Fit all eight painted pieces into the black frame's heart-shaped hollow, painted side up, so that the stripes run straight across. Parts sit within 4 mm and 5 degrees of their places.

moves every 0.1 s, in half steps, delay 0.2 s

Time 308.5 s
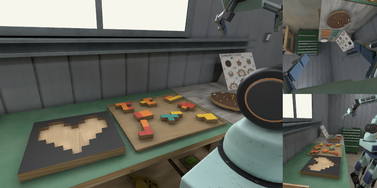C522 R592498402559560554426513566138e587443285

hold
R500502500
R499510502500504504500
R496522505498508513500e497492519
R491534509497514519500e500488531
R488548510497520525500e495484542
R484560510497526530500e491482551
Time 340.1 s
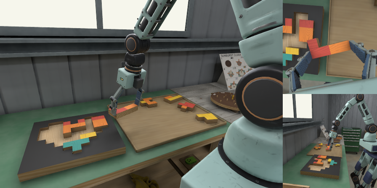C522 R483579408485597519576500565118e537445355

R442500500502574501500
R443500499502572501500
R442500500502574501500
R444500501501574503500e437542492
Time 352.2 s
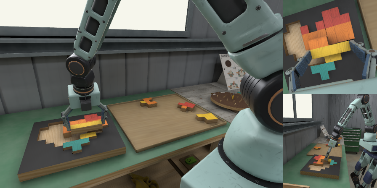C522 R447589390486594531592500540118e505455337

R498512499
R500512500
R500510500
R500512500
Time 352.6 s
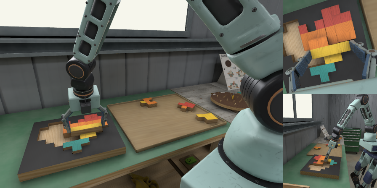C522 R447592390487594530592500540118e503457338

R500514500
R502516501
R502512501
R500510500
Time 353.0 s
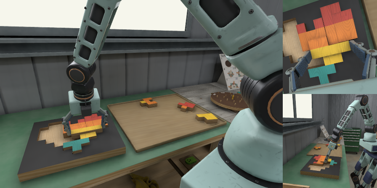C522 R447594390487594530592500540118e502459339

hold
hold
hold
hold
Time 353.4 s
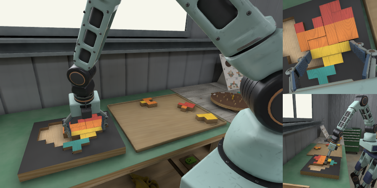C522 R447596390487594530592500540118e500460339

R502500501501500498510
R502500501501500498508
hold
hold
hold
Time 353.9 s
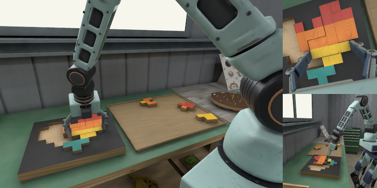C522 R447596390487594531592499540118e500460338

hold
hold
hold
R498494499e507496508
R498482499499500502500e514488507
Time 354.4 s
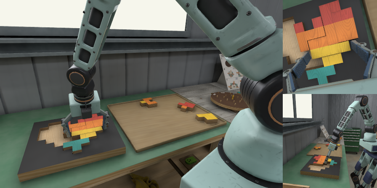C522 R447596390487594531592499540126e500460338

R500468500e521480502
R500458500
R512456503497504501460
R535458510494512504460
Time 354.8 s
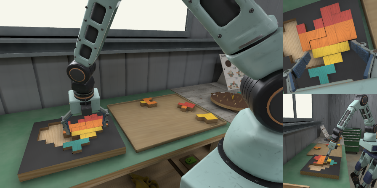C522 R447592390486594530592500540126e503458339

R568464520490522506460
R597472530488532507460
R616480537485538508472
R624488538487542509500
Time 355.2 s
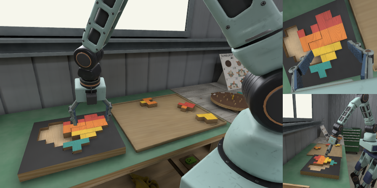C522 R455583392486595528595504532103e513451341

R626494539488542510500
R623498536492542507500
R622498538495544506500
R624500538496544505500
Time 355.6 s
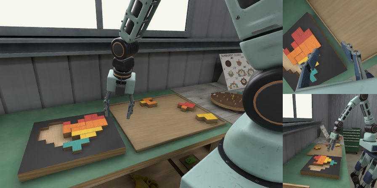C522 R481580401487597523599513501075e529444346

R626500539496544503500
R624500538497544501500
R626500539498544499500
R624500538498544499500
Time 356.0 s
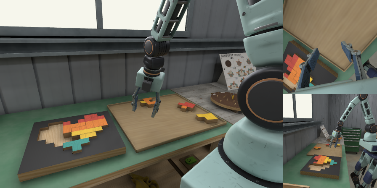C522 R508580409490597523593517468075e540441348

R624500538497544496500
R624500538495544491500
R624500538494544490500
R626502537493546488500
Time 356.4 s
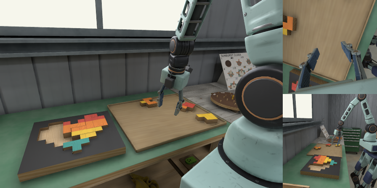C522 R536580417498597523577516439075e547440351

R628502538493546488500e500522545
R624504538495546488500e504526551
R620508537495544488500e504532555
R613514533496540489500e504538560
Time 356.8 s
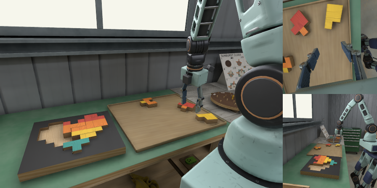C522 R563580426512598516553507415075e548444359

R593522528497532492500
R566528519496524494500
R537528511498514495500
R513524506
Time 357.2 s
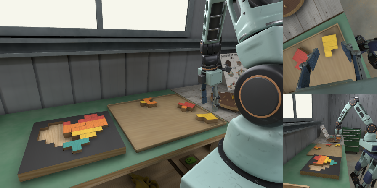C522 R587583433521597507525501403075e550451371

R502518501
R500508500502500501500
hold
hold
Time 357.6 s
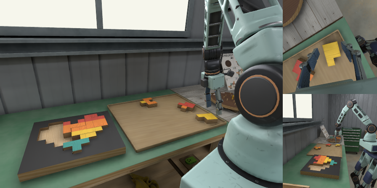C522 R592589434524597504519500402075e550456377

hold
R497516501
R498530499501498498500
R500534500
